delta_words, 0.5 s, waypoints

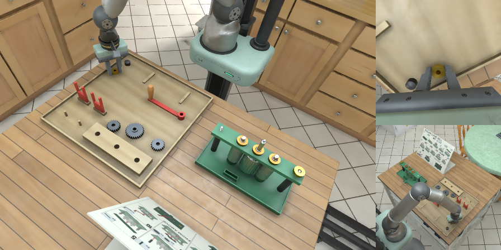R -215 698 745, 0 100 1, -86 0 -51, 29. Base. Camera 718, 8 81 58, 99 -10 0

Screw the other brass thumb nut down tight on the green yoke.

R right 25 up 56 near 22 ccw 8 close 29 B500501500
